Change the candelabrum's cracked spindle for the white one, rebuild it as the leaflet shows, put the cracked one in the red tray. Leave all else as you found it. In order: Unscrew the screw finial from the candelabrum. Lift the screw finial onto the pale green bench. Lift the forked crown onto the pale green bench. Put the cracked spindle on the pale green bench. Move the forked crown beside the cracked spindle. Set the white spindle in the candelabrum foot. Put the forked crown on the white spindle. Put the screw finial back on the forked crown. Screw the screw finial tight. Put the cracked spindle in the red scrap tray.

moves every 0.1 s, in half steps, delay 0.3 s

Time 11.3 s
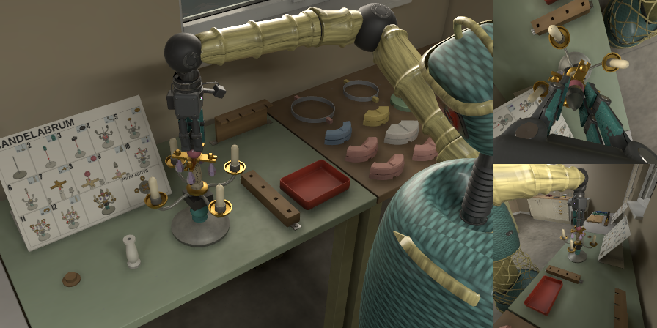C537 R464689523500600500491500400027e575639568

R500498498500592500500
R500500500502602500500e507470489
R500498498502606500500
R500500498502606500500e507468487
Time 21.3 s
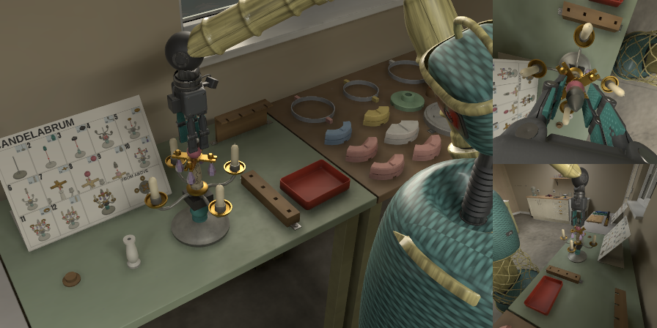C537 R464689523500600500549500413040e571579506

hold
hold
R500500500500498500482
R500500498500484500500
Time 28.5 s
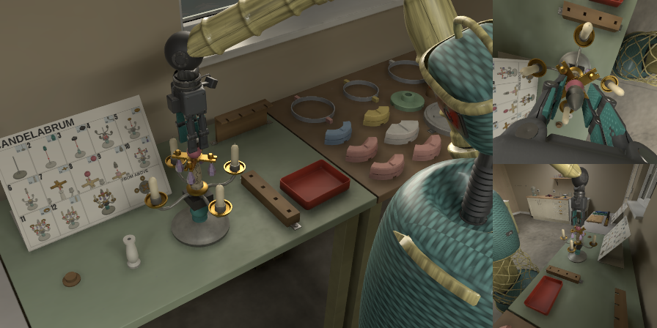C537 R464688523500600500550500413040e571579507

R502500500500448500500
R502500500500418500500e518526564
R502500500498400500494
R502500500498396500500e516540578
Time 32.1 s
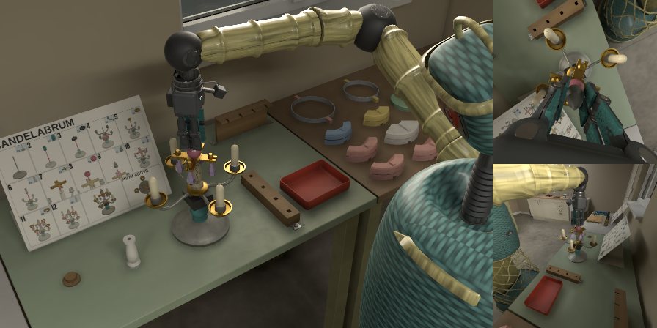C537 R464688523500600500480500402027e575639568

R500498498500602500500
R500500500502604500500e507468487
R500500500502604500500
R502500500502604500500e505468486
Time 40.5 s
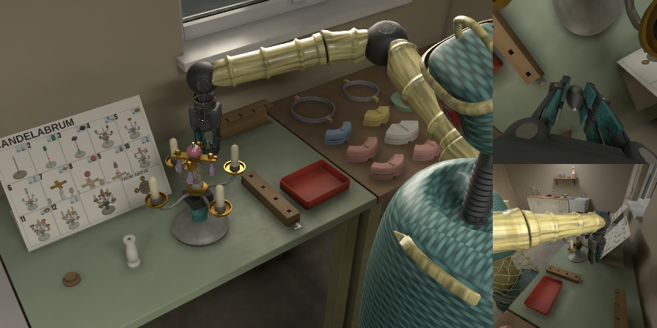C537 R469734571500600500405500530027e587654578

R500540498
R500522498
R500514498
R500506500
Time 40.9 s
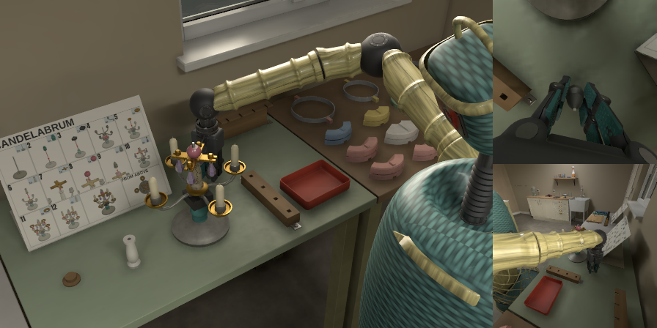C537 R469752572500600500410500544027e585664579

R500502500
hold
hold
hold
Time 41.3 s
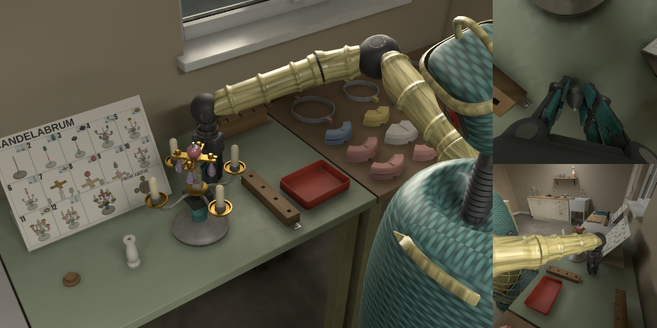C537 R469755572500600500410500544027e584664579

hold
hold
R500498500
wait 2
R500500500
R500506500
R500510500
R500510500
R500508500
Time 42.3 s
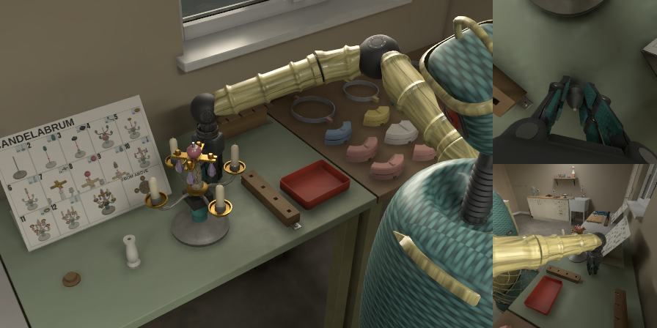C537 R469755572500600500410500544027e584664579

R500498500
hold
hold
R500498498
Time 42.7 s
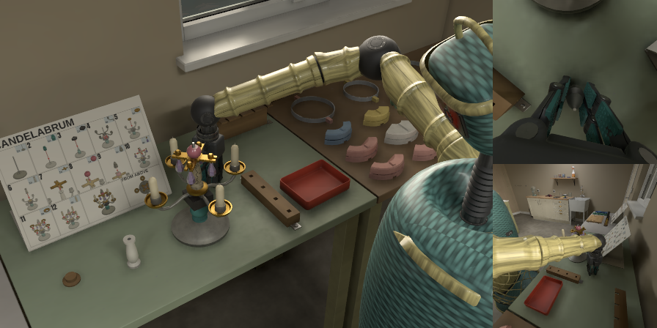C537 R469756572500600500410500544027e584665579

hold
hold
R500500498500500500529
hold
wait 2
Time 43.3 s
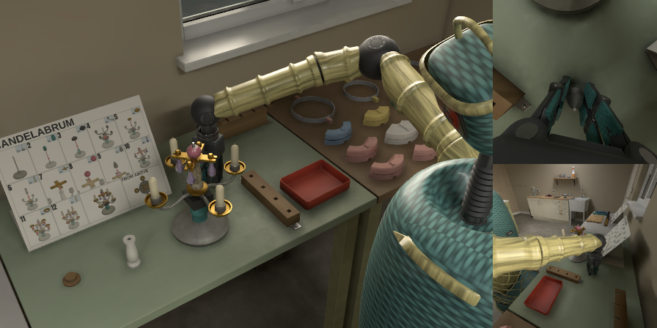C537 R469756572500600500410500544027e584665579

R498498500
R498488500
R500470500500502500504
R500442498500506500500
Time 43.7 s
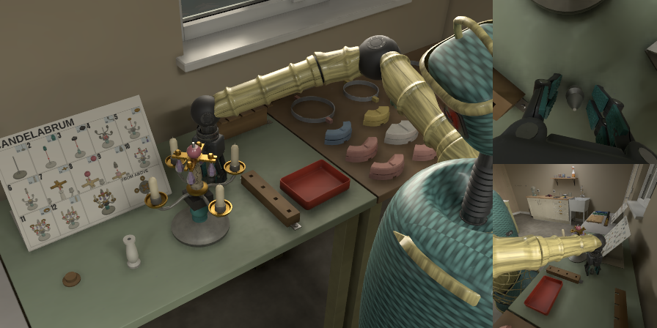C537 R469756572500600500410500544056e584665579

R500416498500514500515e512464497
R498394498500532500500e513452493
R501384494500550500512e509436487
R497378488502570500500e508430483
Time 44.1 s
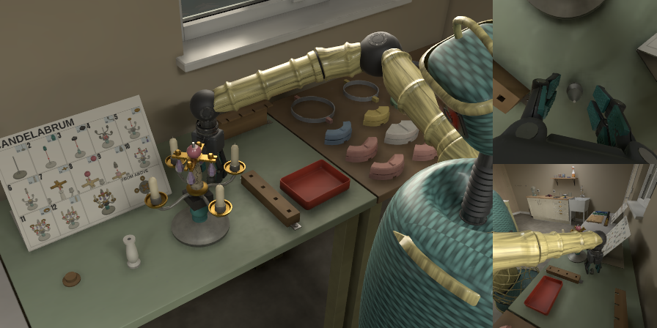C537 R469750572500600500411500546060e585661578

R496378481500586498512e504428478
R497380474500592498500e501424472
R495382465500594500500e499420468
R495388451500596500500e498420464
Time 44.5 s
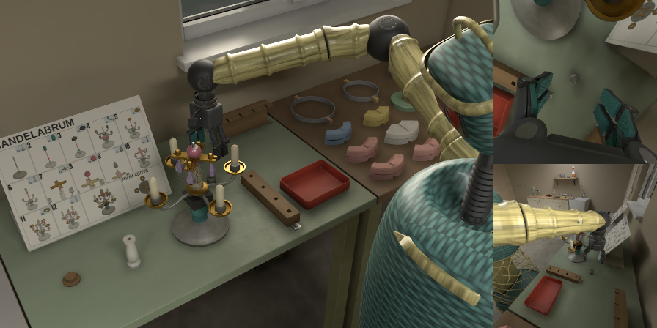C537 R469726570499600500433499574083e588648576

R494392441500596498500e494422459
R491406427500592498500e489422453
R491420413500590500500e487422448
R490442401502588500500e483428446
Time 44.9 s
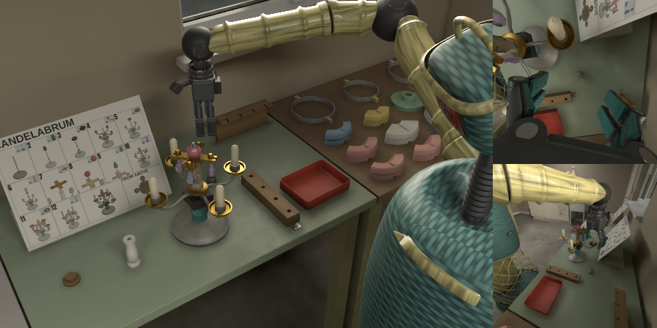C537 R468700563499600500497500600094e588631569

R488464392500580500500e477438446
R488486396500564500500e477450451
R491504411500546500500e476466461
R496516435498526500500
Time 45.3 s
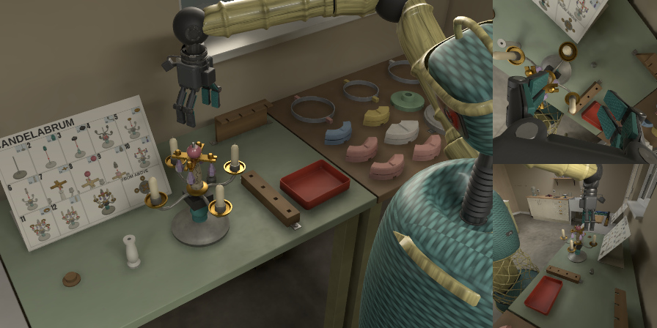C537 R466683545500600501560500580094e585615558

R496520459498510500500
R498518480
R499514492
R500510500
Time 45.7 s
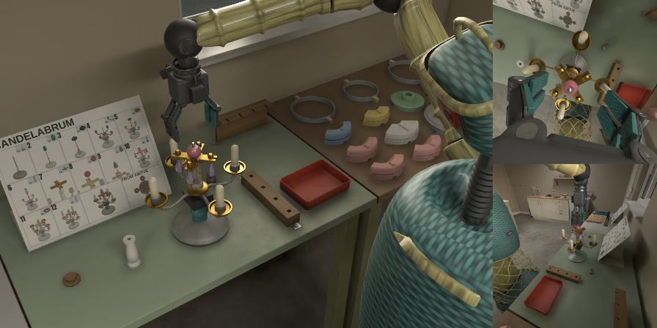C537 R464683524500600500585500552094e580606549

hold
R500502500
hold
hold
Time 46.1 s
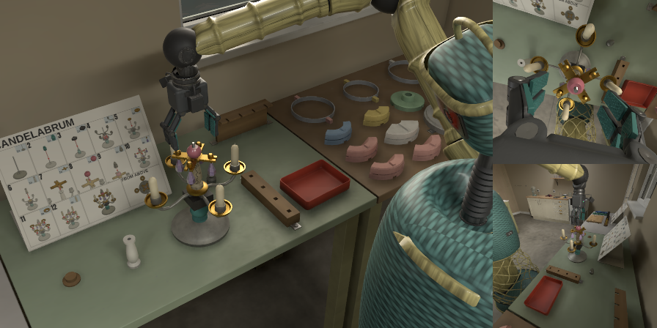C537 R464686523500600500585500552094e579607549

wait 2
R500502500
R500516500
R502534500e495514512
R502552500e492522515
R500560500e491522513
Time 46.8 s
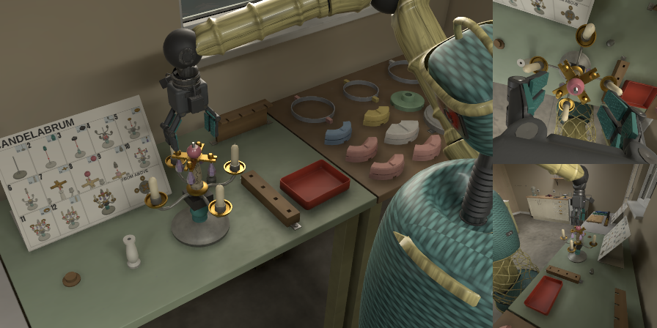C537 R464688523500600500585500553094e579607549

R500550500
R500534498
R502520498
R500512500
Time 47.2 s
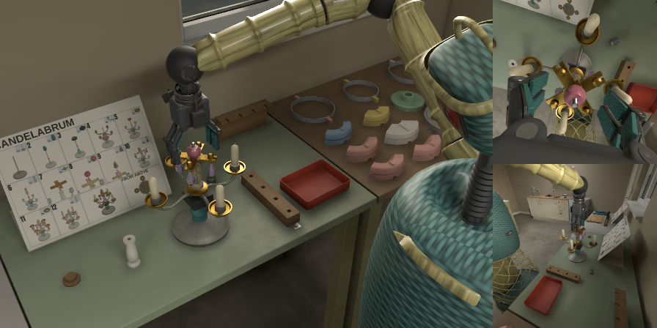C537 R464699523500600500585500553094e577611552

hold
hold
R500500500500498500483
hold
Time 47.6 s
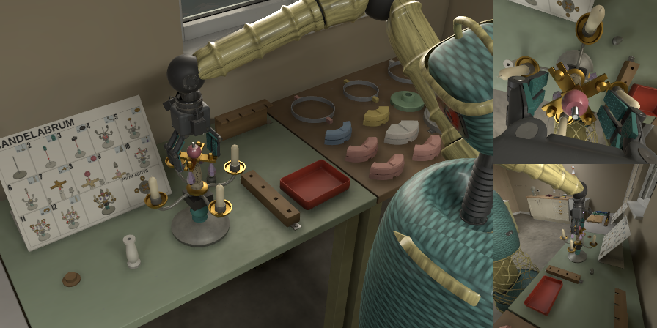C537 R464702523500600500585500553094e576612552

R500500500500500500500
hold
hold
R500498498500500500496
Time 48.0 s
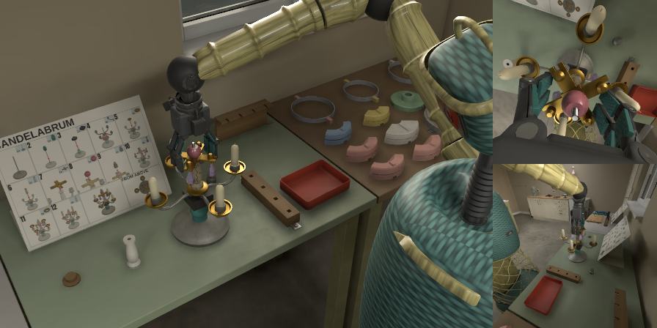C537 R464702523500600500585500553080e576612552

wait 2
R500486500
R500470500e508494499
R500446500e513486495
R500428498500502500500e513478489
R496414496500510500500e512468481
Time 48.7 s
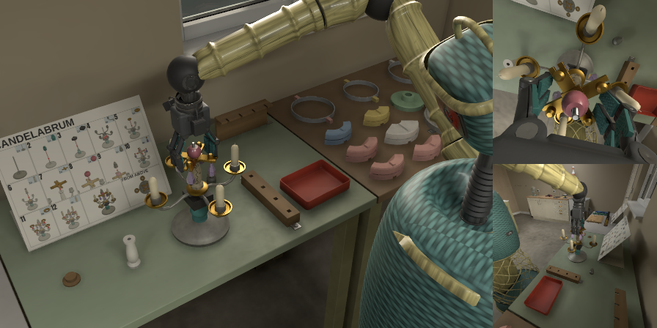C537 R464700523500600500585500553080e577611552

R495408493500522500500e509462471
R485402486500536500500e500454458
R476400480502546500500e489452447
R463404468502554500500e474452437
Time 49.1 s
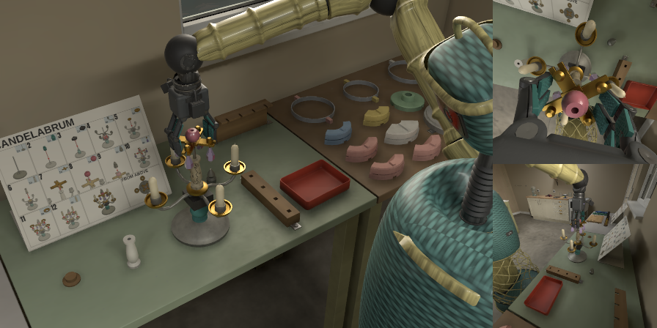C537 R464687523500600500586500550080e579607550

R452414457500556500500e461456428
R443434448500556500500e449464425
R437454444502556500500e443474424
R435480441502558500500e439484426
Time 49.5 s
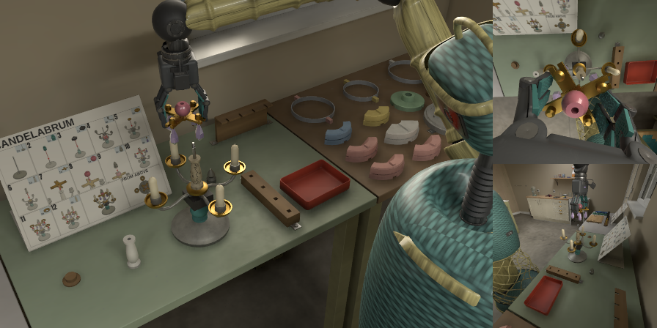C537 R459667519500600500598500520080e577597539

R433500441500558502500e439494430
R437526444500556502500e438502436
R441548448502552502500e439510444
R448570455502542500500
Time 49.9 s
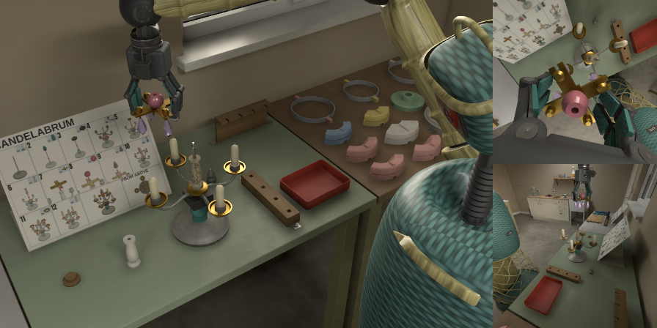C537 R446656507501600500597499477080e564592523

R456586461500530500500
R467594471500514502500e455530486
R476600478500504502500e462534500
R483606484e465536507
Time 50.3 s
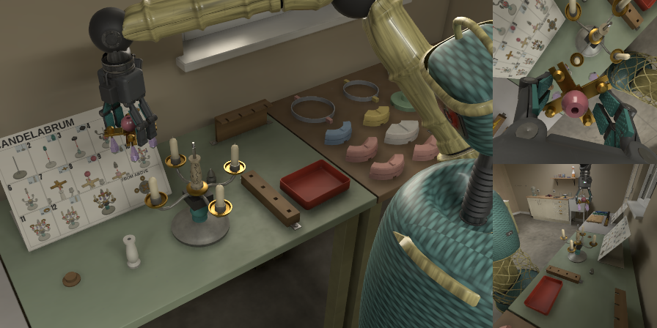C537 R433666495501600500582500442080e551594510

R489606489e469534507
R497600494e475532508
R500590498e479530510
R502578500e481526508
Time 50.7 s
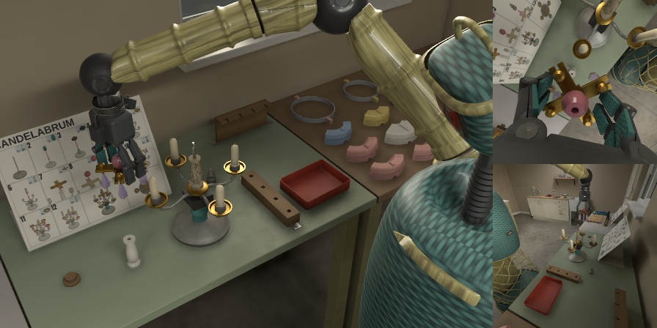C537 R426688490500600500577500436080e541601508

R502568500e483524506
R502556500e485520505
R502542498e490516503
R502524500
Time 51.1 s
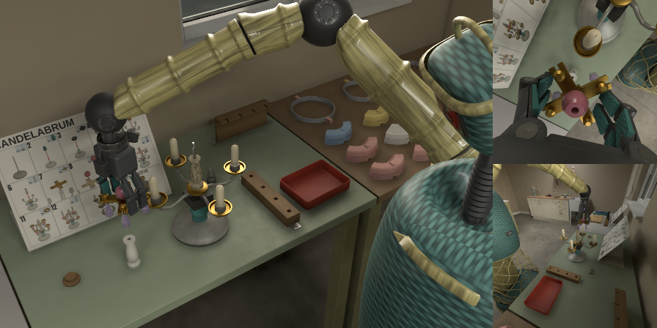C537 R425710489500600500577500437080e535609510

R500514500
R500506500
hold
R502500500
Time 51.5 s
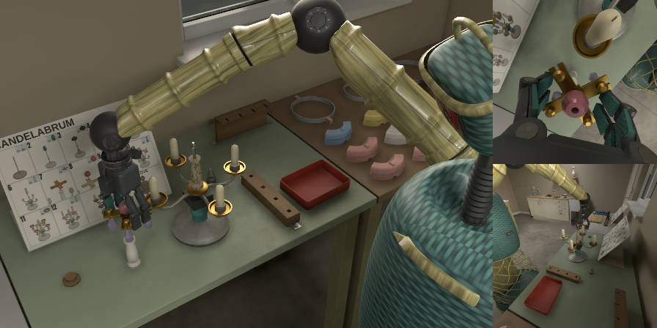C537 R426718489500600500578500437080e534611510

hold
hold
hold
R498508498
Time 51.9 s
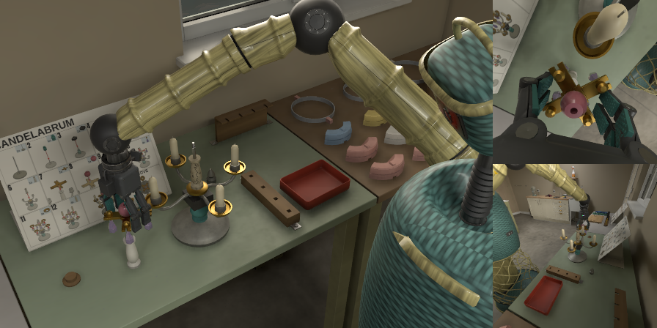C537 R426719489500600500578500437080e533612510

R494520497
R490538497
R488550497e478530502
R492556497e478532504
R496552498e482526502
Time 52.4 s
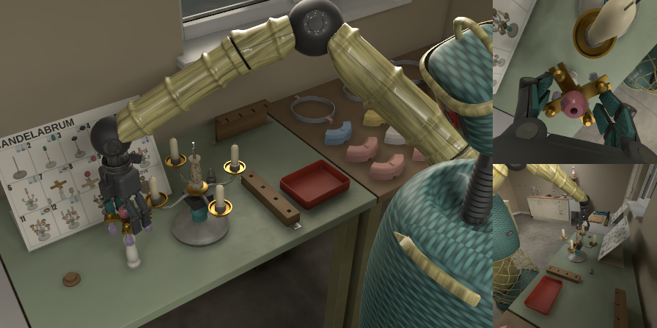C537 R425723489500600500578500437080e531614510

R500540498e488518501
R502526500
R502514500
R500508500
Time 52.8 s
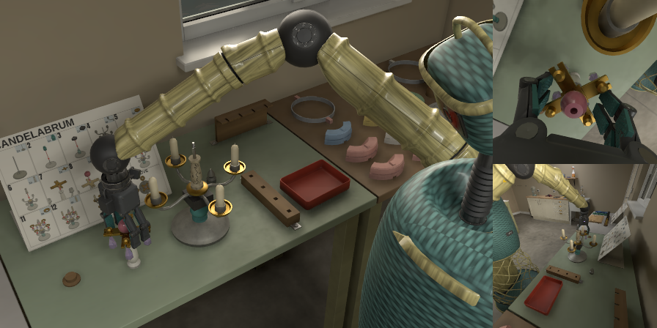C537 R423735489500600500578500437080e527621510

R500504500
R500502500
hold
hold
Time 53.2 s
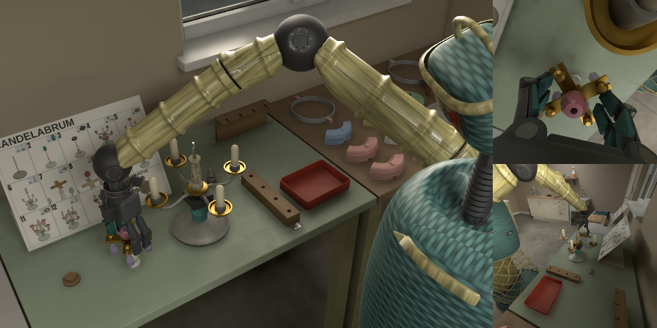C537 R423738489500600500578500437080e526622510

R500500500500500500515
hold
hold
hold
R500490498
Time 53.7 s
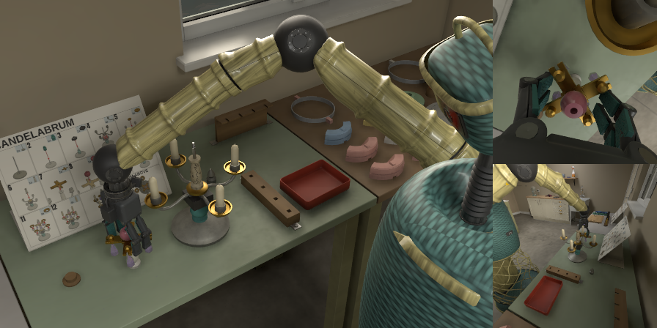C537 R423739489500600500578500437083e526622510

R500472498
R500444500e516476500
R500416500e524464500
R500398500e528458497
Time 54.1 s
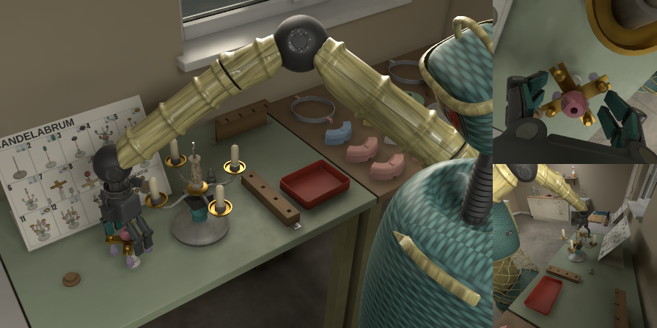C537 R423738489500600500578500437095e526622510

R500392500e531456493
R500390498500494500492e531460495
R500386502500486500500e530464499
R507380507500468500477e533466509
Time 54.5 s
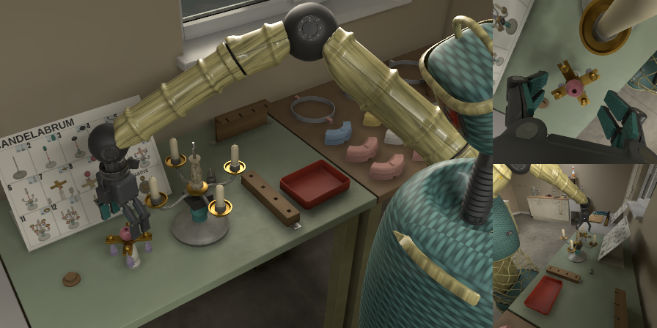C537 R423722489500600500578500437095e531614510

R517378514500446498500e540472526
R531384527500428498480e548476543
R548402543498420498500e561482558
R567428559498418498500e573488576
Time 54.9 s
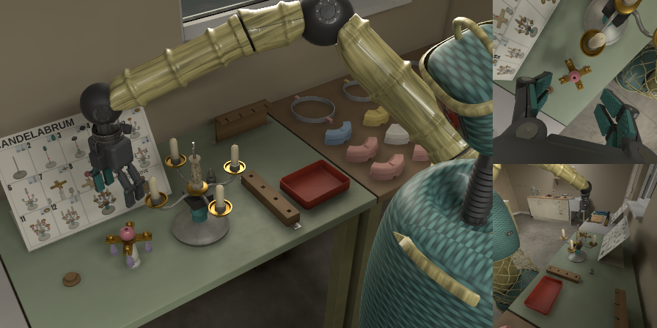C537 R425693489500600500588501452069e540604511

R583454571498416500500e584496589
R595482580500420500500e591504595
R598506584500430498500e593514596
R591524577500448498500e584518585
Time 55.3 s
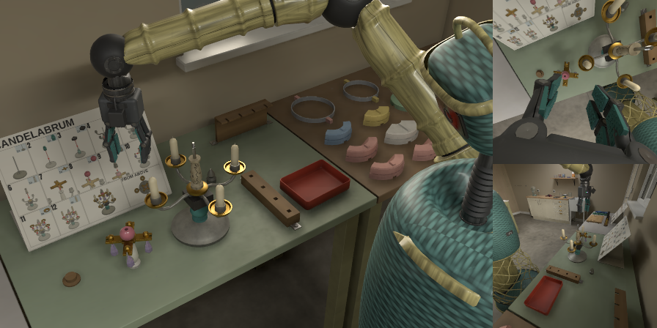C537 R436674500500600500600500508057e556601527

R578536566498472498500e572518565
R560536548e554514545
R539530532500498498500e535510530
R522522518
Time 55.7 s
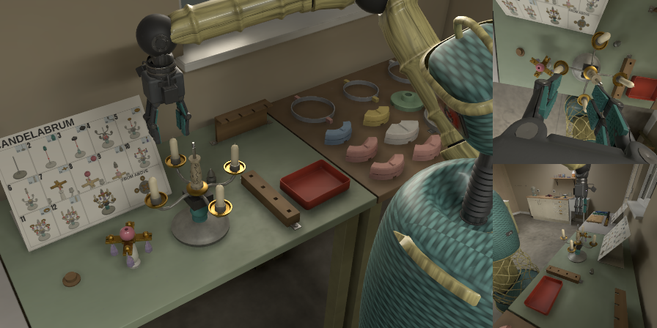C537 R454675515499600500587501549057e571603541

R509516507
R502510502
R500508500
hold
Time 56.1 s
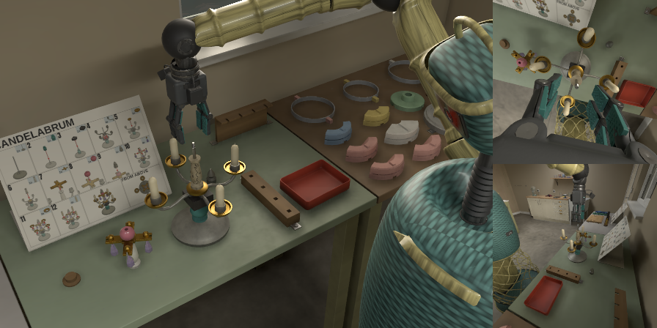C537 R464682523500600500584500553056e580605549

hold
hold
R500518498
R500540498
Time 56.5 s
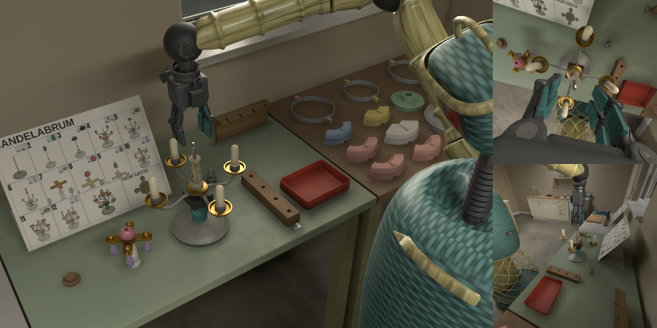C537 R464683523500600500585500553057e580606549

R500560498e489522513
R500570500e486528515
R500576500e485528515
R500574498e485526513
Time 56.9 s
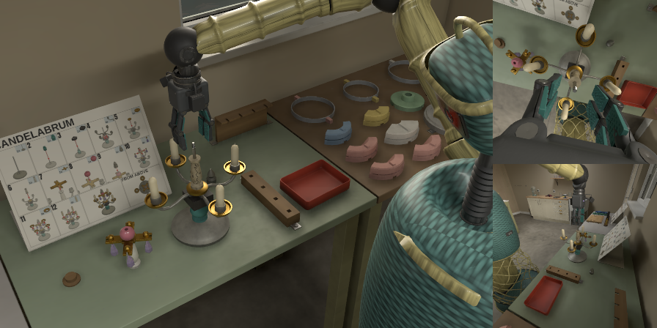C537 R464689523500600500585500553056e578608550

R500556498e487520509
R500540500e491514505
R502524500e496508504
R500512498
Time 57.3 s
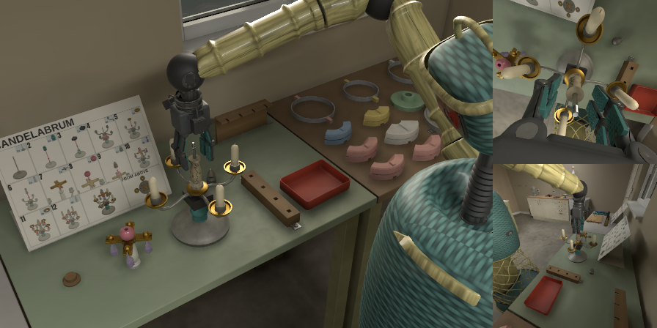C537 R464704523500600500585500553057e575613553

R500504498
hold
R500500500500500500466
hold
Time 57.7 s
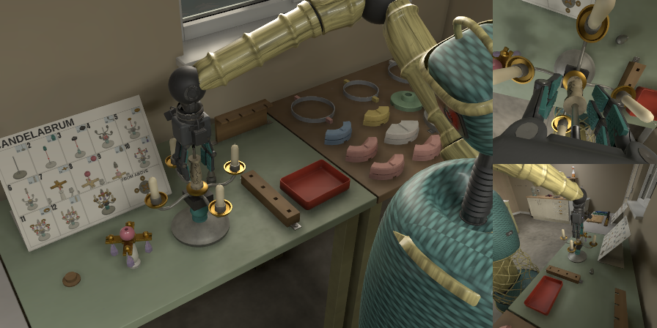C537 R464709523500600500585500553057e574615553

hold
hold
hold
hold
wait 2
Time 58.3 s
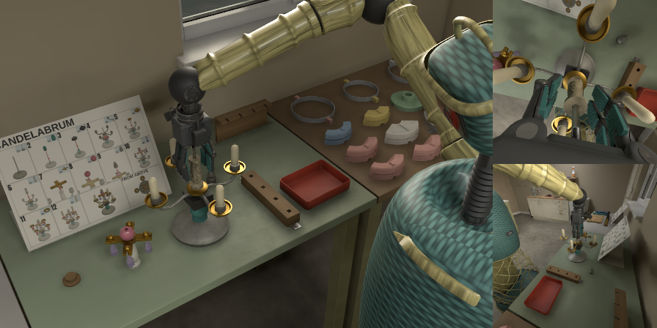C537 R464709523500600500585500553056e574615553

hold
hold
R500482500500500500496
R500462500
R500442498e513482493
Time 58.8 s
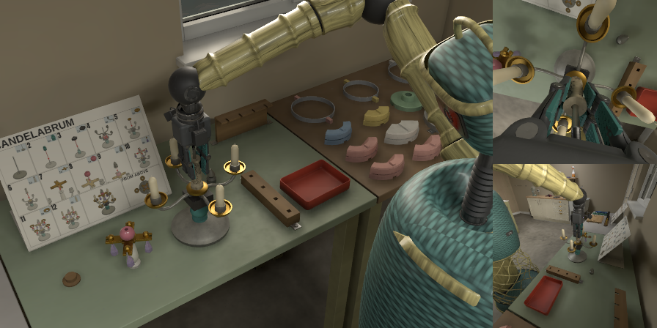C537 R464709523500600500585500553026e574615553

R500430498e515480491
R500426500e515476489
R498426500e513476487
R498426498e512476485
